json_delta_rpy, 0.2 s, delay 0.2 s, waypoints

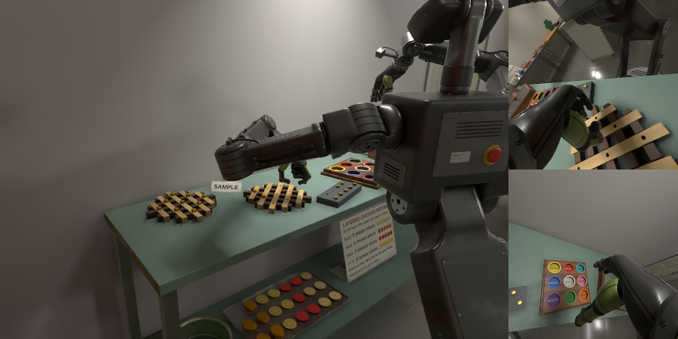R 464 -103 328, 1 0 -100, 100 0 1, 96, tips 15 -12 123, 21 106 124, 4 106 125, -13 107 122, -28 104 102. L 347 272 69, 0 -2 -100, 42 91 -2, 13, tips 17 -27 106, 17 -67 108, 7 -43 74, -10 -40 66, -21 -39 59. Base. Camera -663 638 484, 92 -21 -32, -22 -98 0

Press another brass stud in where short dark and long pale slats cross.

{"right": {"position": {"x": -0.3, "y": 0.5, "z": 0.4}, "rotation": {"roll": 0.1, "pitch": 0.3, "yaw": 0.0}, "thumb": {"thumb_x": -0.1, "thumb_y": 0.0, "thumb_z": 0.0}}, "left": {"position": {"x": -28.5, "y": -86.0, "z": -4.9}, "rotation": {"roll": 1.1, "pitch": -0.1, "yaw": -16.5}, "grip": 0.15, "thumb": {"thumb_x": -0.1, "thumb_y": 0.1, "thumb_z": 0.1}, "index": {"index_x": 0.0, "index_y": 0.1, "index_z": 0.0}, "middle": {"middle_x": 0.0, "middle_y": 0.1, "middle_z": -0.5}, "little": {"little_x": 0.7, "little_y": -0.2, "little_z": -1.0}}, "base": {"forward": 0.2, "left": -0.3, "turn_left": 0.0}}
